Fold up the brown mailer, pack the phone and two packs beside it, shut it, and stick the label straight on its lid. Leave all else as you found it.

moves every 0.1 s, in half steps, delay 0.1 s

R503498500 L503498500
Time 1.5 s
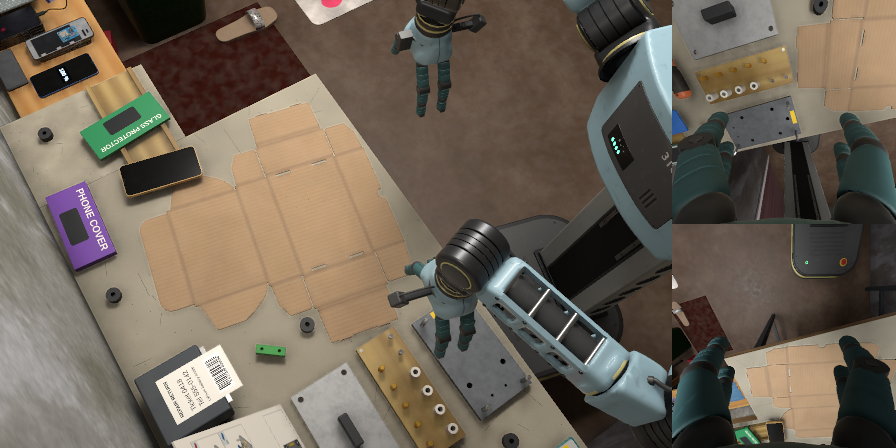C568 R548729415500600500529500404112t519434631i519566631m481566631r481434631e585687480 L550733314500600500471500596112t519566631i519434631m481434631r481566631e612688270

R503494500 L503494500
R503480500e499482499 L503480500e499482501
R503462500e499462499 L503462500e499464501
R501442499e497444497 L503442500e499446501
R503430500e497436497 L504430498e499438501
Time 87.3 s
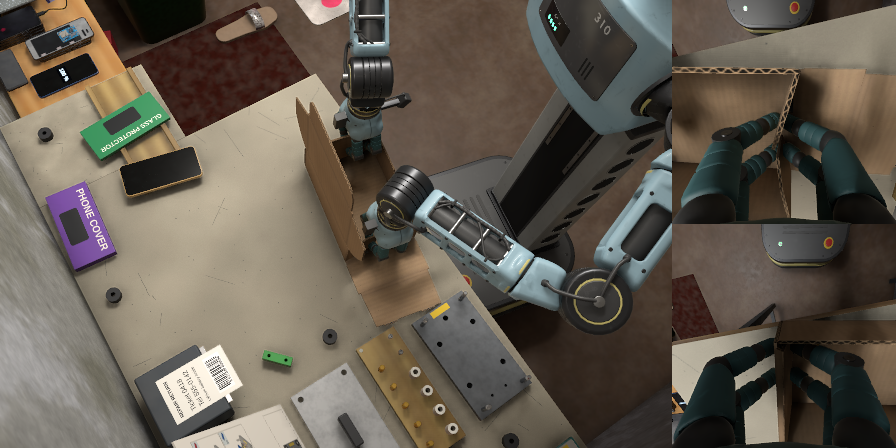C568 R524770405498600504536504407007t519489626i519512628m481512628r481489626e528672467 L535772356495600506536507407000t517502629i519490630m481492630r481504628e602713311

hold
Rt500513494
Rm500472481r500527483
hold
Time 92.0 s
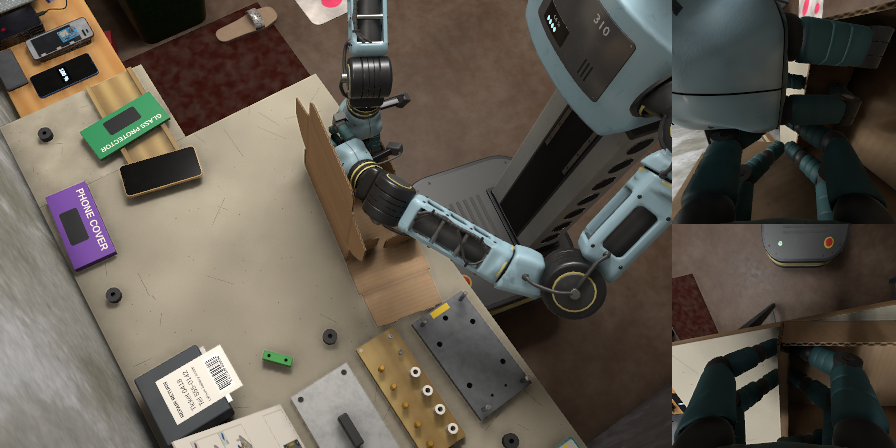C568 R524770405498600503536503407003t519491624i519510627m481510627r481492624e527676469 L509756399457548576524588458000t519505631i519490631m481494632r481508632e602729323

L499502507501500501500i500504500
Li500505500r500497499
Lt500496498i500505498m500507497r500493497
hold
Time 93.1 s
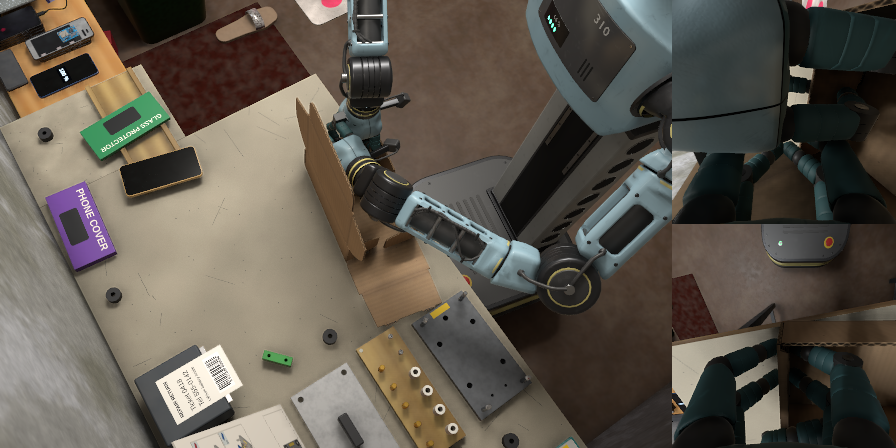C568 R524770405498600503536503407003t519491624i519510627m481510627r481492624e527676469 L508757401456547577523588459000t519504631i519491631m481494632r481505631e601730325

L500534492t500489494i500521489m500523487r500481489
L500532492t499481487i500536475m500538472r500470477
Rt500506498i500485492m500485492r500513494 L500530492t499479483i500544465m500545461r500466470
Rt501500500i500499500m500499500r500499500 Lm500546461r500468472
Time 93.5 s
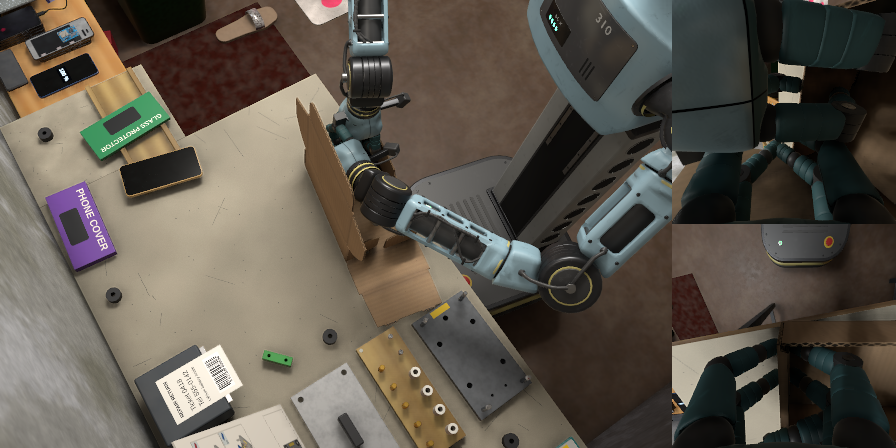C568 R524770405498600503536503407003t519491624i519510627m481511627r481492624e527676469 L508759400456546577523589460000t519495626i519488632m481490633r481497627e601731326

Rt500498500i500502500m500502500r500498500 Lt500482486
Rt500496500i500504500m500504500r500496500
Rt499492502i500509501m500509501r500493502
Rt499487505i500512503m500512503r500487505
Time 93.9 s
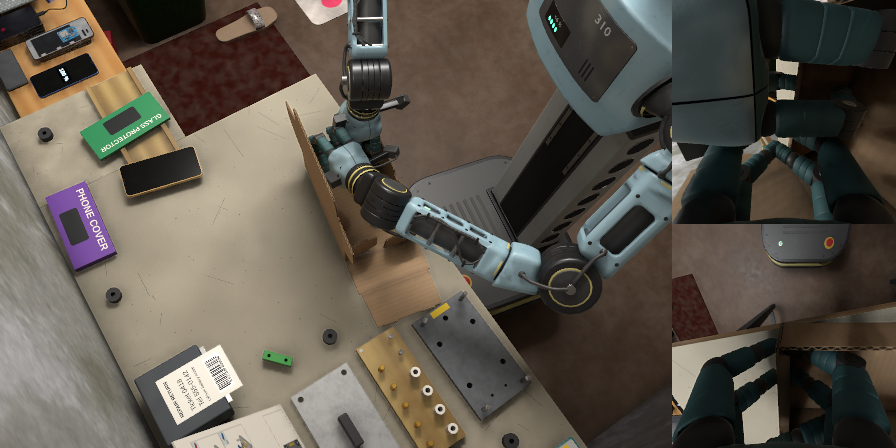C568 R524772405499600503536504407010t519488625i519514628m481514628r481488625e527677469 L508760399456546577523589460000t519495626i519488632m481490633r481497626e602732326

hold
Rt500493503i500507502r500492504
Rt500497502m500503501r500495502
R500496500m500502501
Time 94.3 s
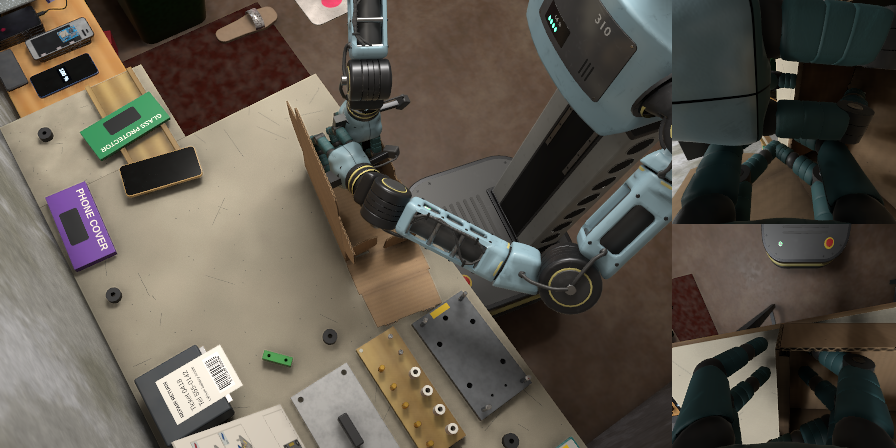C568 R524772405499600503537504407033t518475630i519525630m481524630r481476630e527677469 L508760399456546577523589460000t519495626i519488632m481490633r481497626e602732326

R500494500t500499501r500498501
hold
Rm500501500
hold
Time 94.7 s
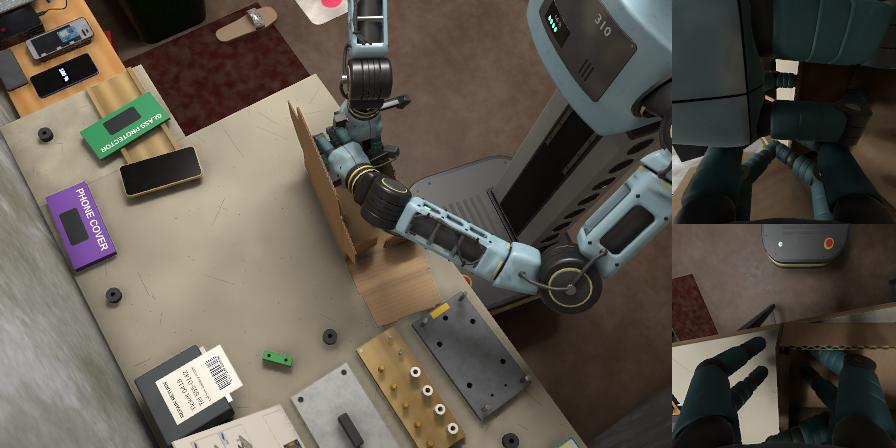C568 R524771405499600503537503407036t518474631i519526631m481526631r481474631e527677469 L508760399456546577523589460000t519495626i519488632m481490633r481497626e602732326

R497500500
hold
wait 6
R500502503
hold
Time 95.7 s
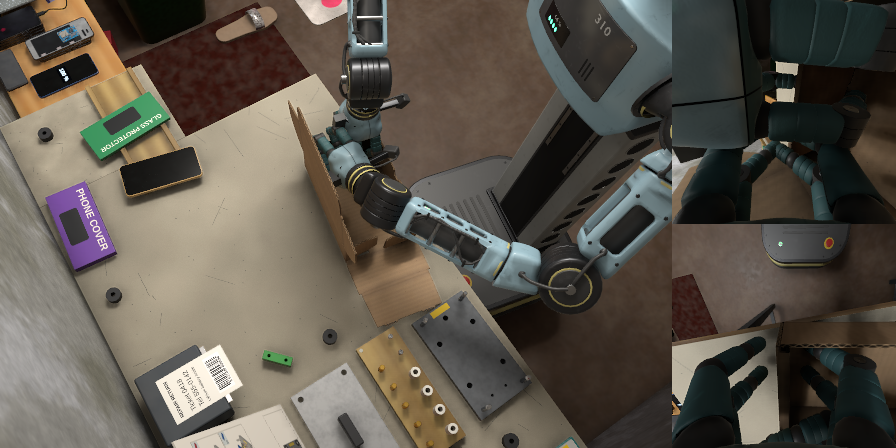C568 R524771405499600503537504407036t518474631i519526631m481527631r481474631e527677469 L508760399456546577523589460000t519495626i519488632m481490633r481497626e602732326

hold
hold
L500486497
L504458490e496476478
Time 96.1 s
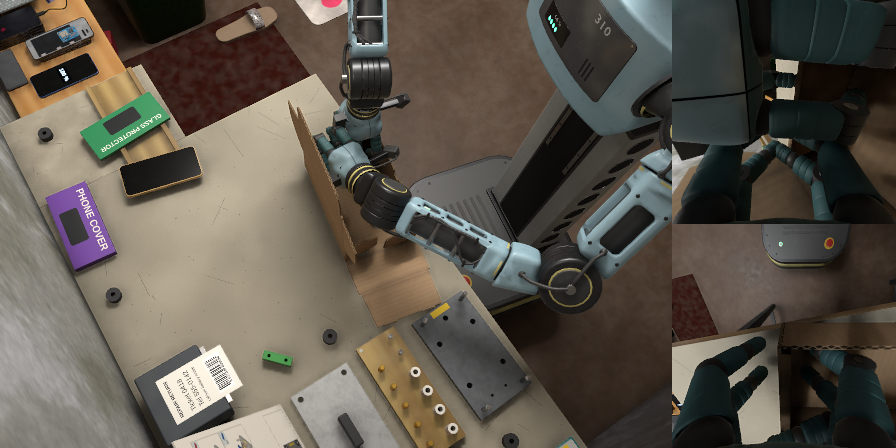C568 R524771406499600503537504407036t518474631i519526631m481527631r481474631e527677469 L508760399456546577523589460000t519495626i519488632m481490633r481497626e602732326

L514450470494502497500e507470463
L530452446491504498500t499481486m500545462r500469473e520466451
L546472426487506496500t499487492i500536476m500538473r500477483
R500496500497500500500 L553484413487508496500t500501500i500518491m500518490r500496497
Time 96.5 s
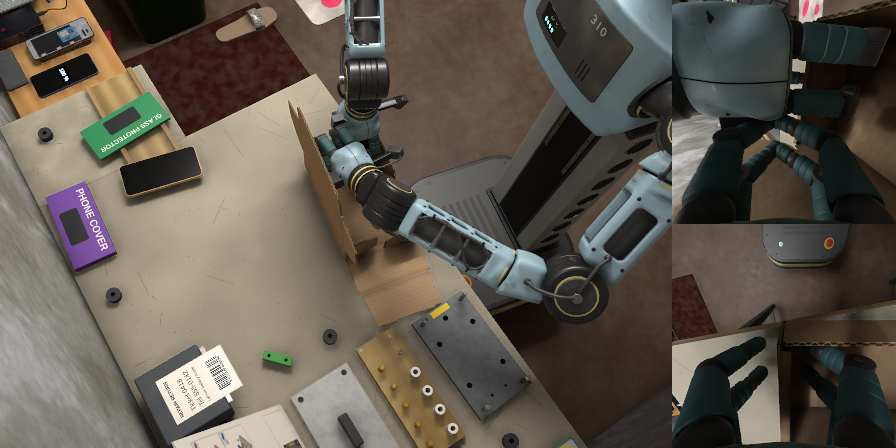C568 R523771406499600503537503407036t518474631i519526631m481527631r481474631e527676469 L510754394458550576525587457000t519497627i519489632m481490633r481497627e603728321

R475488488488498495500 L553494407487510493500t500511504i500503499m500502498r500510504
R452480478480498492500t500505500i500496501m500495500r500505500 L552498404487510493500t500511503i500501499m500500498r500511504
R452482478480498492500 L552498404485510492500
Rt500505500i500496500m500495500r500505500 L552498404485508492500
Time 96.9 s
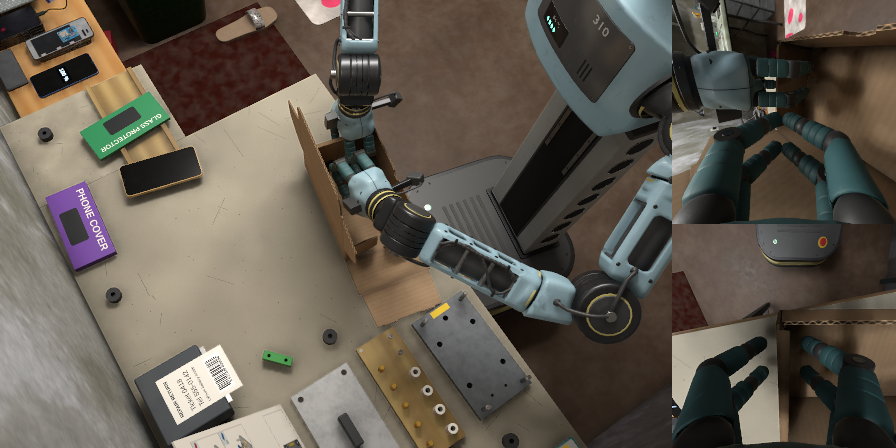C568 R520769403502600497537497407032t518476631i519524631m481525631r481476631e527677471 L519753379462556574525583450001t519508630i519491631m481491632r481506630e610724313

Rt500505500i500495500m500495500r500505500 L554498406485508492500
Rt500505500i500494500m500495500r500505500 L555498404485508492500
Rt500505500m500495500r500505500 L555498404485510492500r500501500e542464466
Rt500505500i500495500m500495500r500505500 L554498403485510492500e541462467
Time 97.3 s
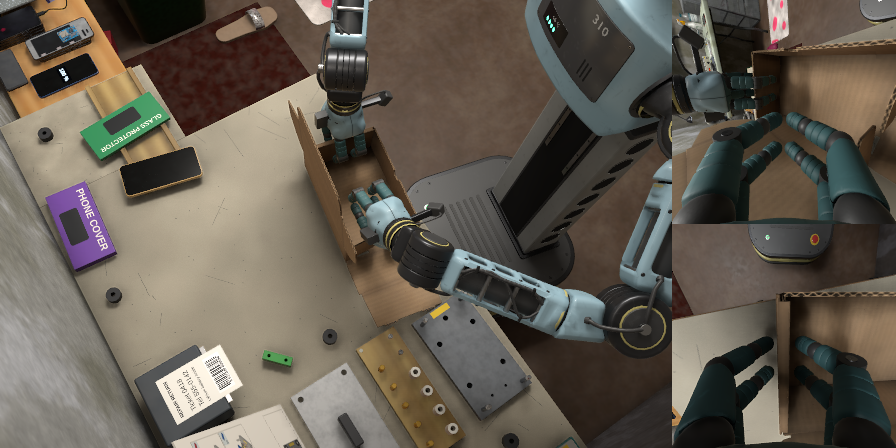C568 R517769402503600493537493408020t518483631i519518631m481519631r481482631e527678473 L527753364467563570526578443003t519510631i519491631m481490631r481509631e618719306

Rt500505500i500494500m500495500r500505500 L552500404485508492500
R501498501t500505500m500495500r500505500 L552502404483506492500
R501498501t500505500i500495500m500495500r500505500 L550506404481504491500
Ri500494500m500495500r500505500 L550510404478502491500
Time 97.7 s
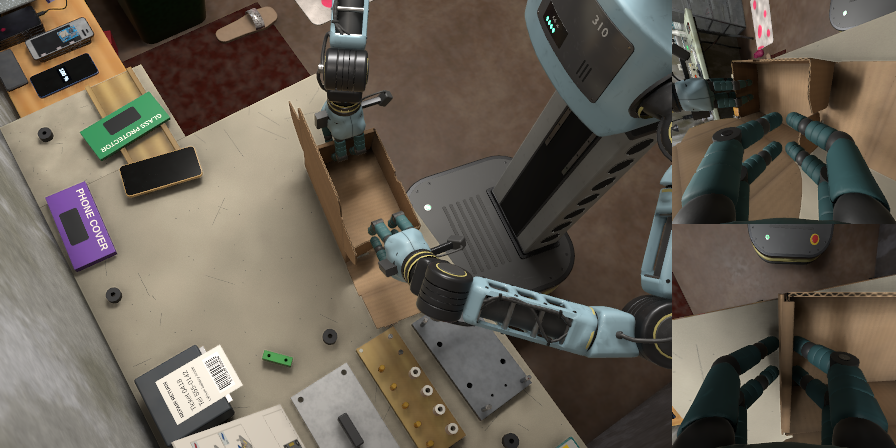C568 R517769402503600493537493408008t518488631i519513631m481513631r481487631e527679473 L535753349473570566526572435003t519510631i519491631m481490631r481510631e625714301

Rt500500499i500499500m500495500r500501500 L550514404478502491500
R497500503t500512494i500483491m500484492r500517492 L543516409478500491500
R478500512t500523487i500468479m500470480r500532480 L514522434483502492500
R454500523t500530480i500459467m500461468r500541467 L480528465487500493500
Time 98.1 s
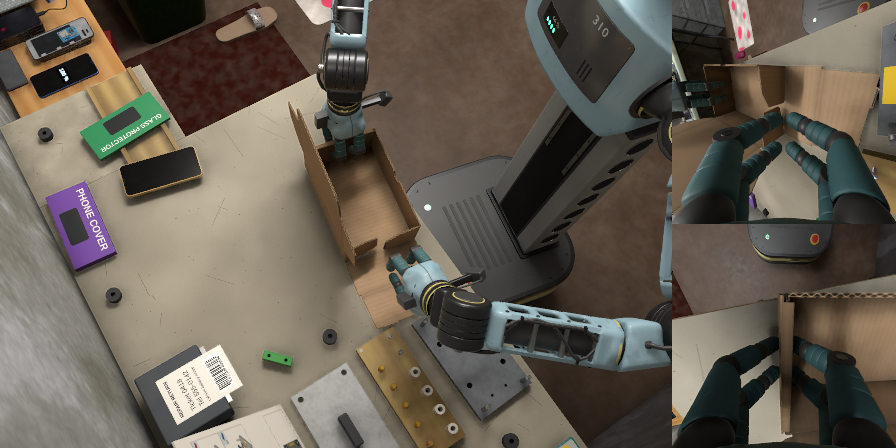C568 R517768402503600493537493408004t518490631i519510631m481510631r481489631e527679473 L543755334477578558529563428003t519510631i519491631m481490631r481510631e632709298

R435500533t500529481i500461468r500540468e499508513 L453534492488500495500
R425500537t500528482e499508513 L439538504490500496500
R424500539r500539469 L437538507491500498500
R424498539i500461469 L437538507491500498500
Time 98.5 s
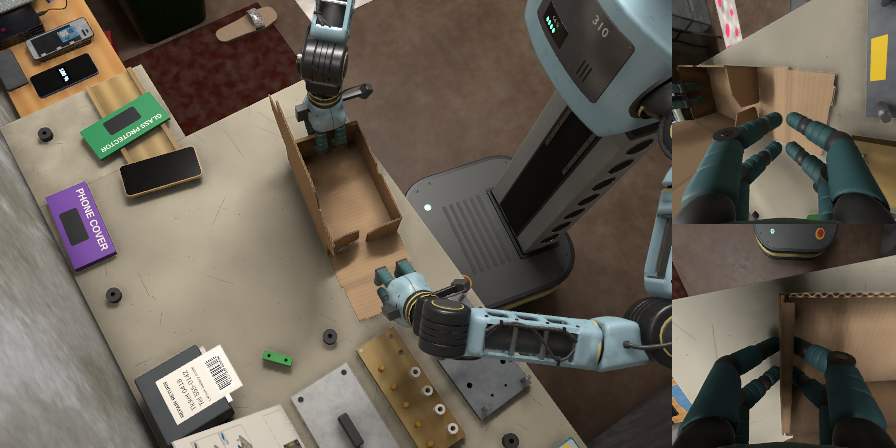C568 R507769406503600493537493408002t518491630i519510631m481509630r481491630e527680475 L536761331479582554531558424003t519510631i519491631m481490631r481510631e625711300

R424498539 L437538507491500498500
R428500537 L438536506491500498500
R447508528 L455526505
R470512516 L475514504
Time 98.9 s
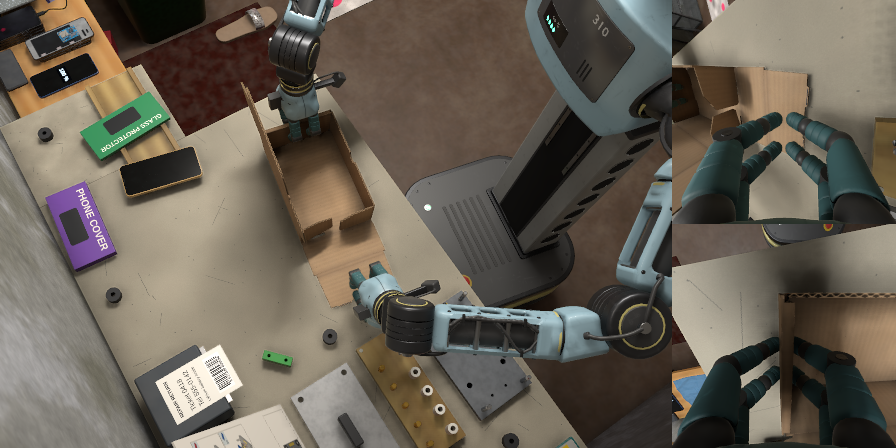C568 R495769412503600493538493408002t518491630i519510631m481509630r481491630e526682477 L526767331481584551531554422003t519510631i519491631m481490631r481510631e614714305

R490512508
hold
hold
hold
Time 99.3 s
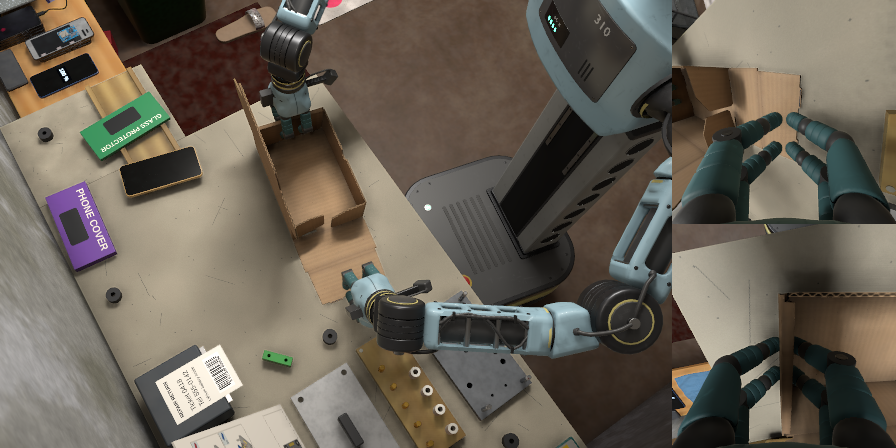C568 R492769413503600493538493408002t518491630i519510631m481509630r481491630e526683477 L524768332481585550532553421003t519510631i519491631m481490631r481510631e611715307

hold
hold
L497498503
Rt500527483 L496498504
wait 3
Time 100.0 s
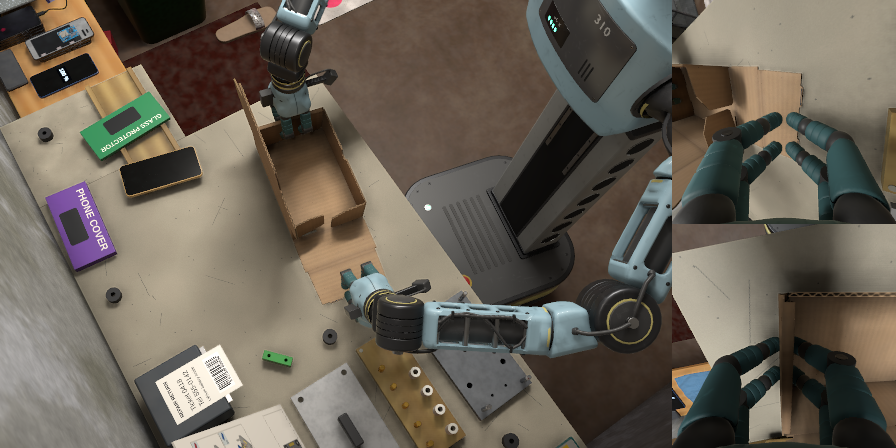C568 R492769413503600493538492408002t518491630i519510631m481509630r481491630e526683477 L524768332481585550532553421003t519510631i519491631m481490631r481510631e610715307

hold
L501514499
L501528496
L500534497
L500530503
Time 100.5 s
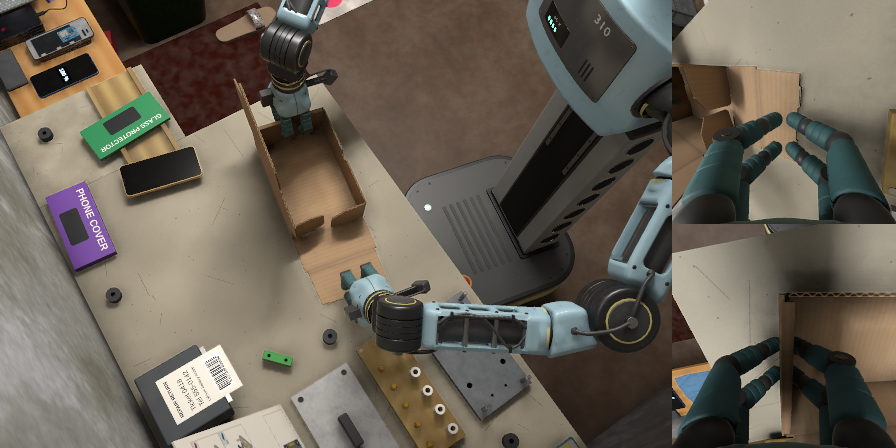C568 R492769413503600493538492408002t518491630i519510631m481509630r481491630e526683477 L524770331481585550532553421003t519510631i519491631m481490631r481510631e610716307

L496520513
L494510522
L491496522
L492484517
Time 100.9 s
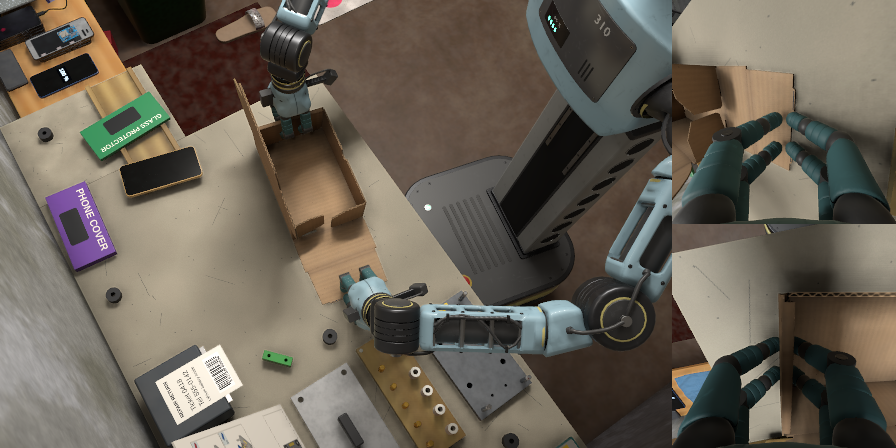C568 R492769413503600493538493408002t518491630i519510631m481509630r481491630e526683477 L523774332481585550532553422003t519510631i519491631m481490631r481510631e610717309

L495474517t500499500
L494464519t500496498i500504498m500505498r500493497
L493456526t500493497i500508497m500509497r500489496e493484493
L487448535m500508497
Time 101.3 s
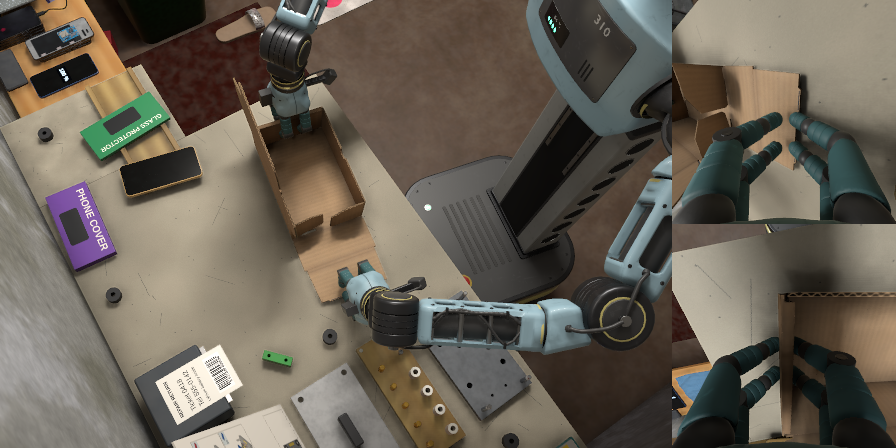C568 R492769413502600493538493408002t518491630i519509630m481509630r481491630e526683477 L523771334481585549532553421006t518513632i519491630m481491631r481513632e609717308

Rt500527484i500461468 L484448545501500501500
L480454555i500502499m500502499
L479466562t500494498i500502499r500490496
L479476559i500503498m500504498r500490496
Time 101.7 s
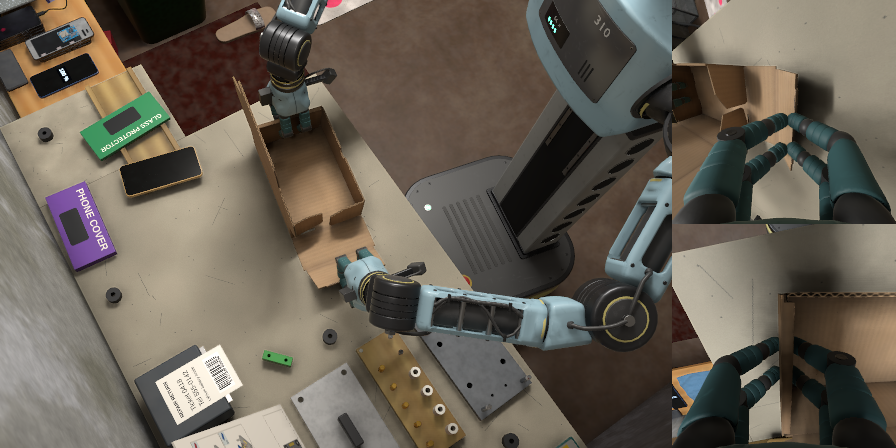C568 R492769413502600494537493408002t518491630i519509630m481509630r481490630e526683477 L521762338480585548532552421000t518510630i519497628m481497629r481510630e608714307

L493484523t500495498i500505497m500506497r500490496
L510490480t500495498i500507496m500508496r500490496
L527504449t500494498i500509496m500509495r500489495
L538516437t500504502i500495503m500496502r500503502
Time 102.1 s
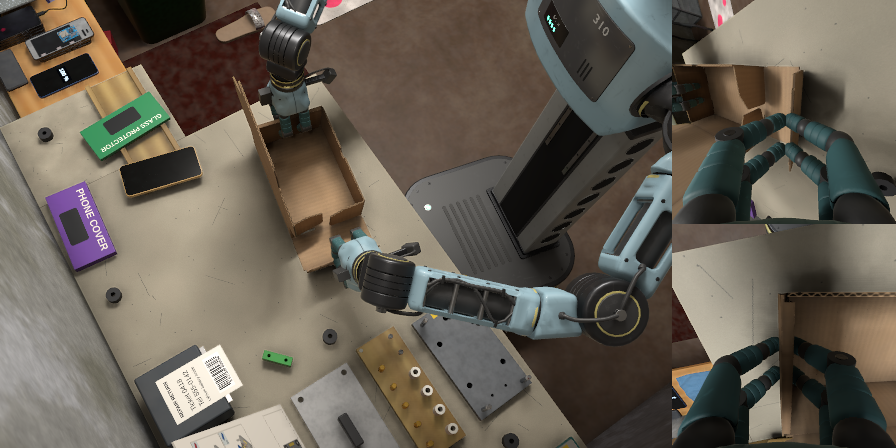C568 R492769413502600493537493408002t518491630i519509630m481509630r481491630e526683477 L519759343481585549532553421000t518508629i519496628m481496629r481507629e606713308

L544530437t500499500i500501500m500502499r500496499
L544538443t500501501i500495502m500495502r500502501
L549560461503500500500
L552578482506500503500m500497501
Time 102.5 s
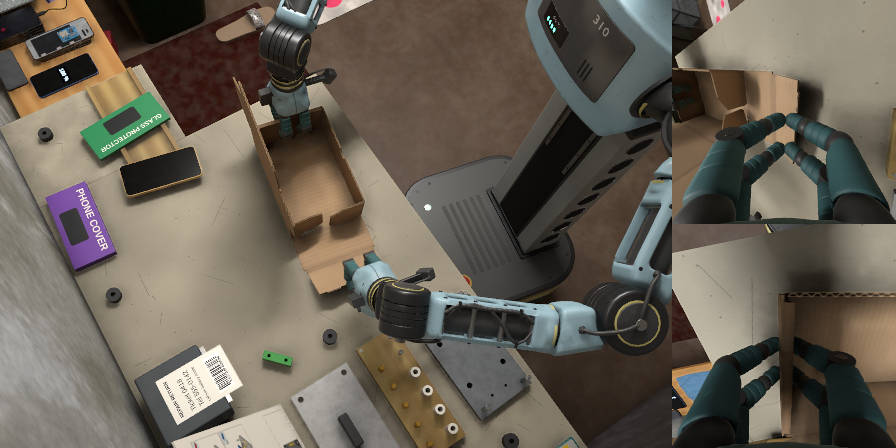C568 R492769413502600493537493408002t518491630i519509630m481509630r481491630e526683477 L525762333480585550532553422000t518509630i519494630m481494630r481508630e613714305

L539568495
L523542502
L510516501
hold
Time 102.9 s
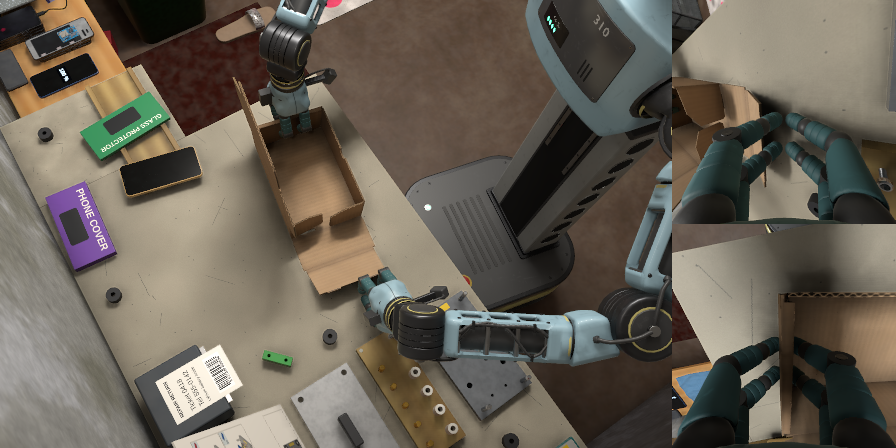C568 R492769413502600493537493408002t518491630i519509630m481509630r481491630e526683477 L532772331479583552531556423003t518509631i519490631m481491631r481509631e619717304

Rt500526485m500461468
hold
hold
hold
L501500501
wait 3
L498502509487500493500
L496502516475500488500e476486502
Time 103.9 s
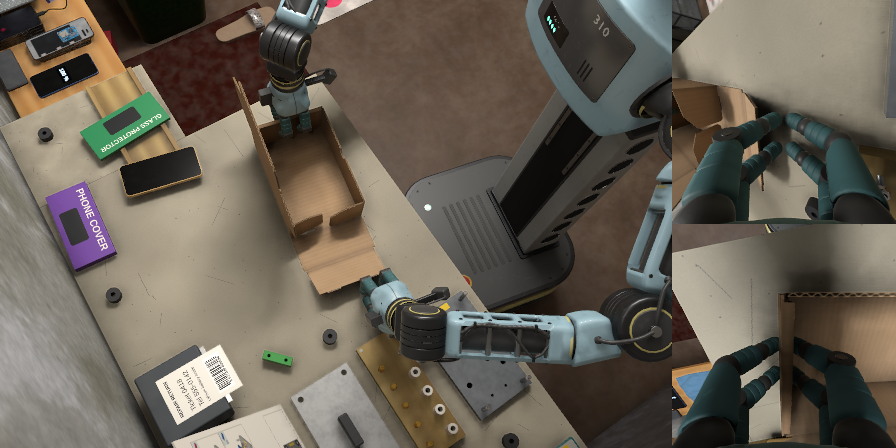C568 R492769413502600493537493408002t518491630i519509630m481509630r481491630e526683477 L532773331479583552531556423003t518509631i519490631m481491631r481509631e619717304

L493502526474500490500
L491498530487500496500
L491492530507500504500
L490490532524500509500i500496502
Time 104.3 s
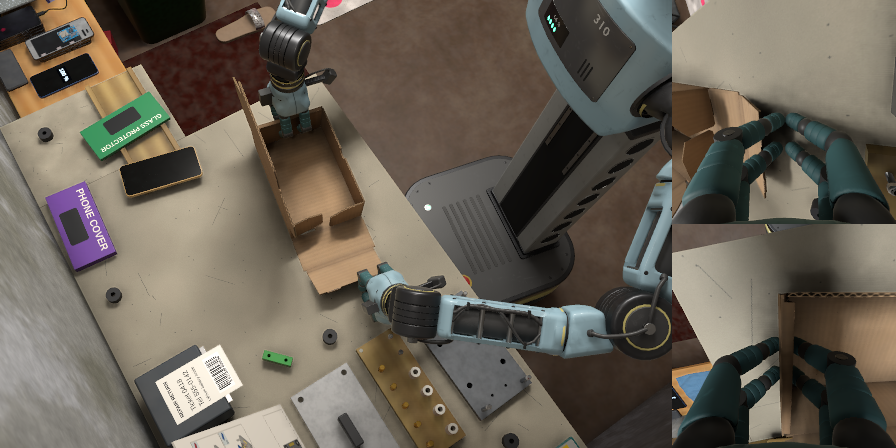C568 R492769413502600493537493408002t518491630i519509630m481509630r481490630e526683477 L532773333483589542533546417000t518509631i519494629m481492630r481509631e617715304

L490486532536500514500i500495503m500496502
L489488533539500514500t500503500i500490503m500491502r500503500
L487494537532500513500i500488504m500489503
L485500540524500509500t500505500i500485503m500487502r500505500
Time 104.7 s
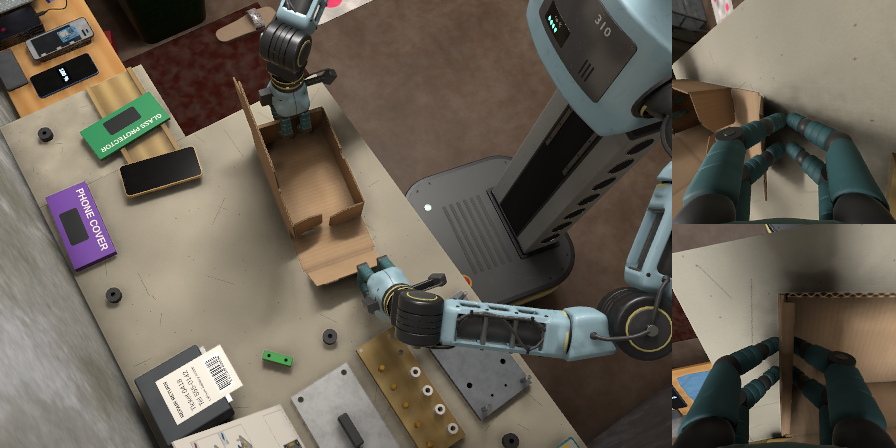C568 R492769413502600493537493407002t518491630i519509630m481509630r481490630e526683477 L530770337478580555530560425000t518510631i519494629m481493630r481510631e618717305

L482504543517500508500i500488502m500489501
L483498539513500507500t500505500i500489500m500494500r500505500
L487490535512500505500i500492500m500499500
L489480533512500505500t500505500i500491500m500499500r500505500
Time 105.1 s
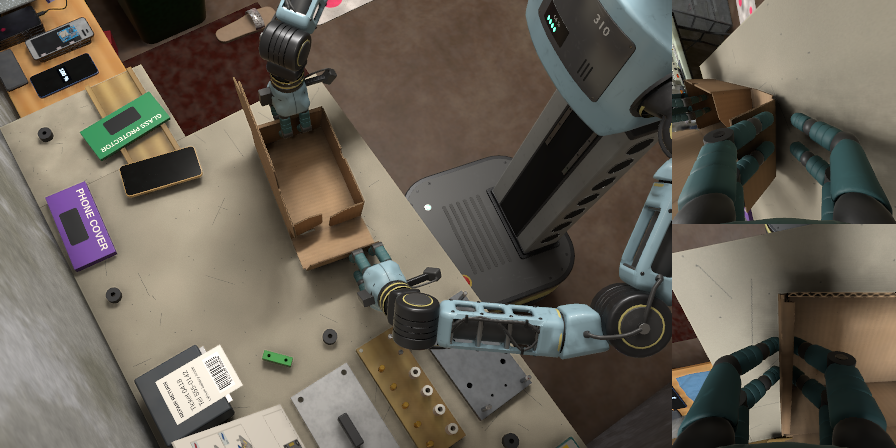C568 R492769413502600493537493407002t518491630i519509630m481509630r481490630e526683477 L528770343475572564527569433018t518515631i519481632m481481631r481515631e617720307

L487472535514500505500m500498500
L485466540516500506500t500504500i500489501m500495500r500504500
L482466549516500506500i500489501m500495500r500503500
L478468556m500496500
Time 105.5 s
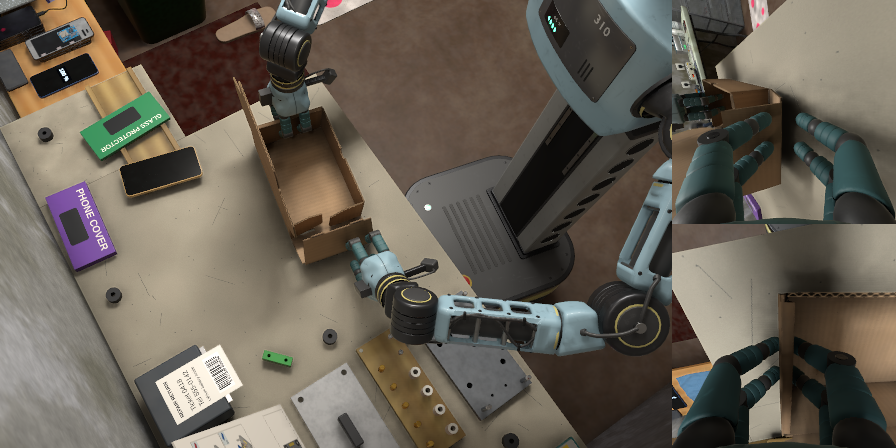C568 R492769413502600493537493407002t518491630i519509630m481509630r481490630e526683477 L526767348473567569525575438026t518521631i519478630m481480631r481520631e617721308

L477470560496500499500m500497500
L477472560478500491500t500502500m500496500r500502500e455478505
L478478556464500486500i500504500
L481484550457500482500t500503500m500496500r500503500
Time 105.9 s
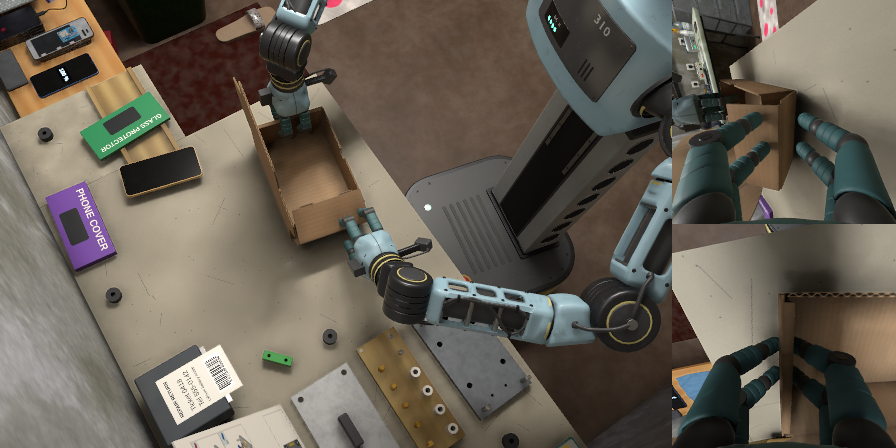C568 R492769413502600493537493407002t518491630i519509630m481509630r481490630e526683477 L522762357472566570524575439037t518522631i519470631m481476631r481522631e613721309

L484490545454500482500
L485494540454500482500t500503500i500501500m500496501r500503500
L485500540454500482500i500502500m500499501
L485504537452498481500m500501500
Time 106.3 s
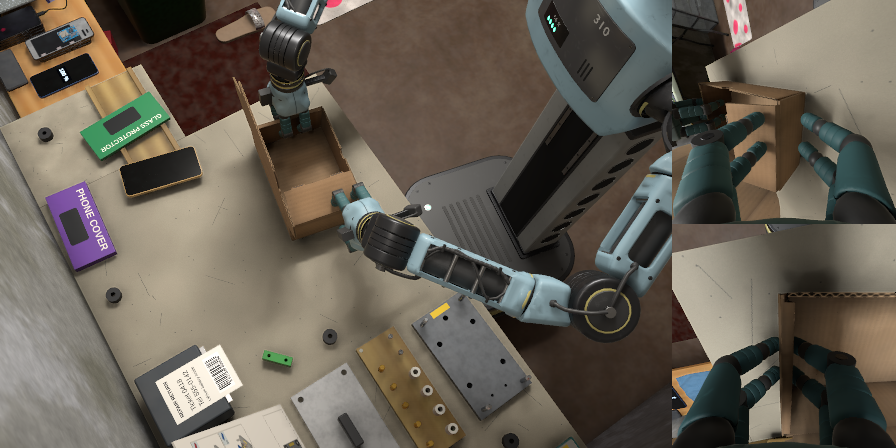C568 R492769413502600493537493407002t518491630i519509630m481509630r481491630e526683477 L520760364480583552531556423037t518526631i519472631m481472631r481525631e603716311

L486514536454498482500r500501500
L488522527455500484500
L494528516465500487500i500499500
L497528506476500491500t500499500i500501500r500499500
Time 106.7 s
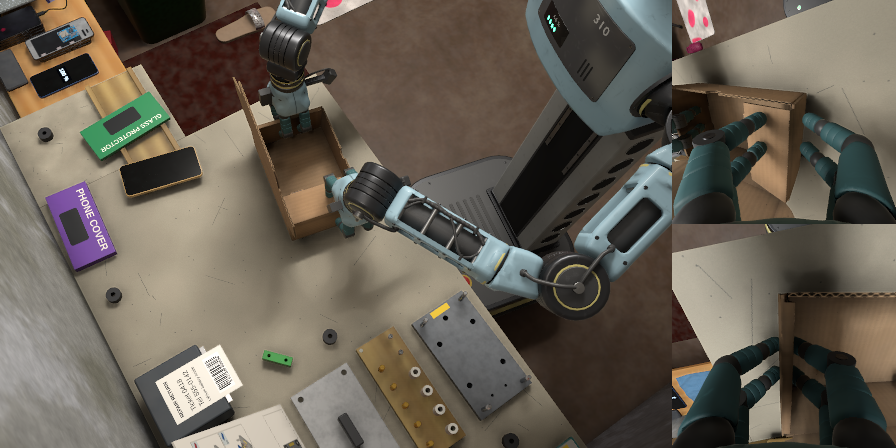C568 R492769413502600493537493407002t518491630i519509630m481509630r481491630e526683477 L518762368489595531536533412037t518527631i519474631m481473631r481527631e592712318

L501526499486500495500t500494499i500509498m500509499r500491498
L504524496491500498500m500509498
L504520493493500499500t500494498i500509498m500508498r500491498
L504516493493500499500m500505499
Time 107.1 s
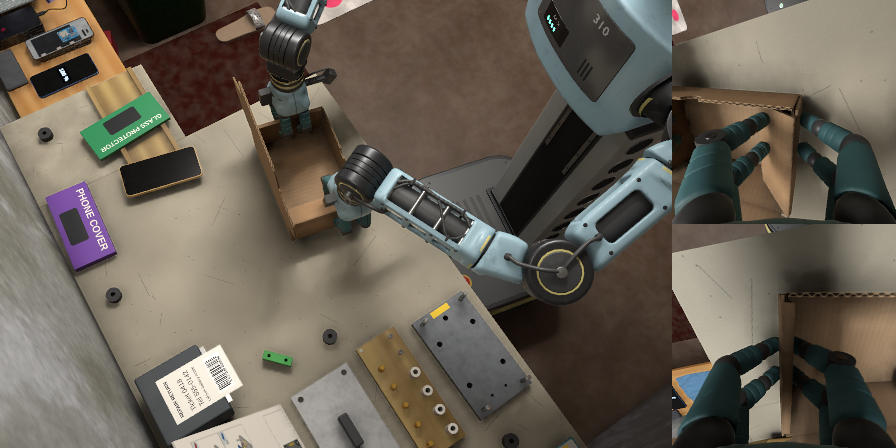C568 R492769413502600493537493407002t518491630i519509630m481509630r481491630e526683477 L517766369493598520537521409028t518523631i519479630m481478630r481522630e589712321

L503514494490500496500t500497499i500505499m500504499r500494499
Rt500525486m500461467r500539468 L503512494486500495500t500496500i500507499m500507499r500493499
L503510497484500494500t500495499i500508498m500508498r500493498
L503508497486500495500t500495499i500510498m500509498r500493498
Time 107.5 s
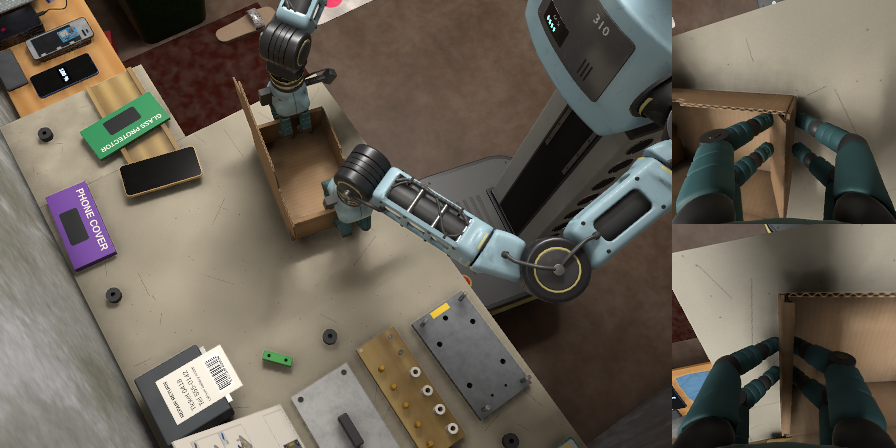C568 R492769413502600493537493407002t518491630i519509630m481509630r481491630e526683477 L518768368494599515537516409020t518518629i519483629m481482629r481516629e588712322

R504512498501500499500 L503510497487500493500t500496499i500510497m500509497r500492497
L503508497484500494500t500496499i500511497m500510497r500491497
L501508499481500491500t500496499i500511496m500510497r500491497
L500508500477500490500t500496499i500512496m500511496r500490497
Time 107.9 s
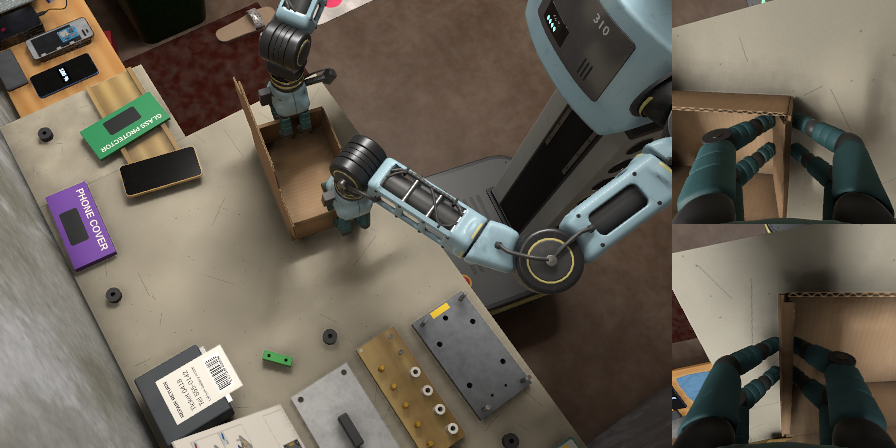C568 R492769413503600493537493407002t518491630i519509630m481509630r481491630e526683477 L518768368497600508538508408013t518514629i519485629m481485629r481513628e585711325

L500508500t500495498i500513495m500512495r500489496
Lm500512495r500489495
L501510499496500499500t500494498i500513495m500512495r500487495
L501512499i500513494m500512495r500487495
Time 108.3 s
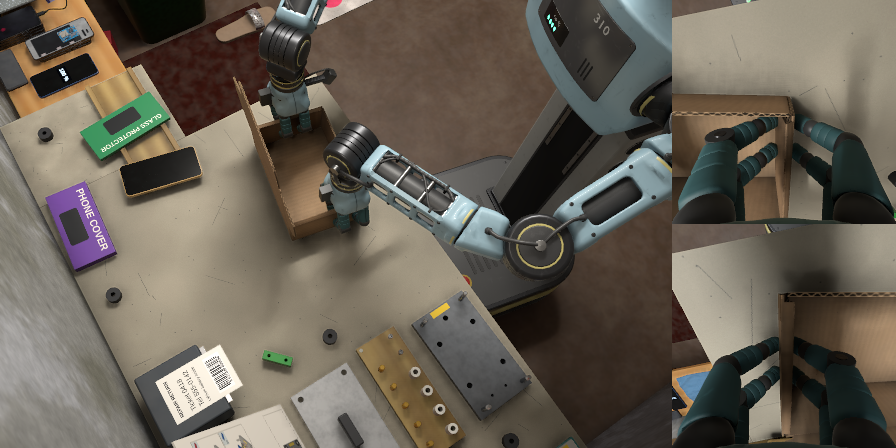C568 R492769413503600493537493407002t518491630i519509630m481509630r481491630e526683477 L518769367501600498538497408009t518513628i519488628m481487628r481512628e582709329

L503514497t500494498i500514493m500513494r500486494
L501516499t500494498i500515493m500514494r500486494
L501516499t500493497i500515492m500514493r500485493
L501516499i500515493m500514493r500485493
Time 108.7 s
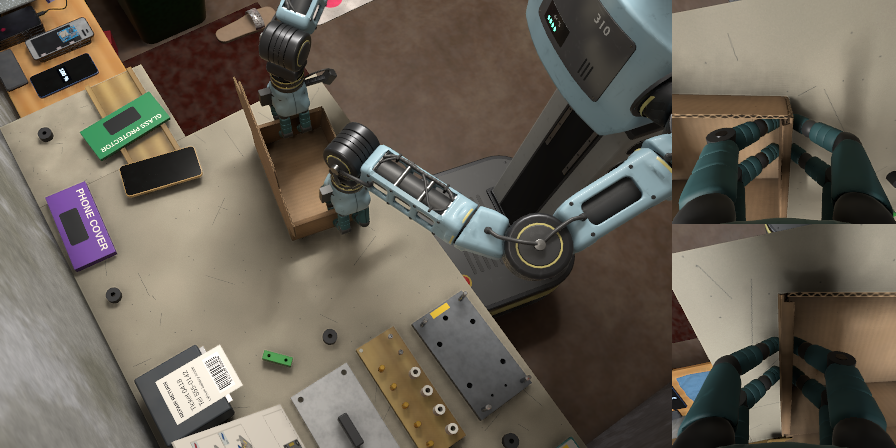C568 R492769413503600493537493407002t518491630i519509630m481509630r481491630e526683477 L518770367501600497538496408004t518511627i519490627m481490628r481510627e582710329

L501516499t500492497i500516492m500515492r500484492
Lm500516492r500483492
Lt500491496i500518491m500517491r500482491
Lt500490495i500519489m500519490r500481490
Li500520488m500520489r500480489
Lt500489495i500521488m500521488r500479488
Li500522487r500478487
Lt500488494i500523486m500522487r500477487
R504508498t500513494i500477487m500477486r500523487 Lt500487494i500524486m500523486r500476486
R504502498t500501500i500501500m500501500r500501500 Lt500486493i500525484m500524485r500475485
R504500498t500498500i500502500m500502500r500498500 Li500526484m500525484r500474484
Rt500496500i500504500m500504500r500496500 Lt500485492i500526482m500526483r500474483
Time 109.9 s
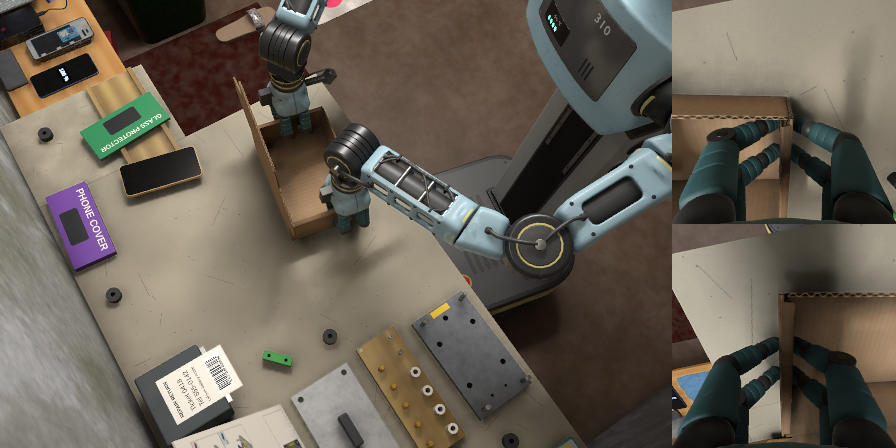C568 R492769413503600493537493407004t518490630i519510631m481510630r481490630e526683477 L518770367501600497538496408003t518510627i519491627m481490627r481509627e582710329

R504500498t500489500i500510500m500510500r500490500 Li500527482m500527483r500473483
Rt500485500i500515500m500515500r500485500 Lt500484491i500528481m500528481r500472481
Rt500489500i500511500m500511500r500489500 Lt500483491i500529480r500471481
Rt500496500i500505500r500494500
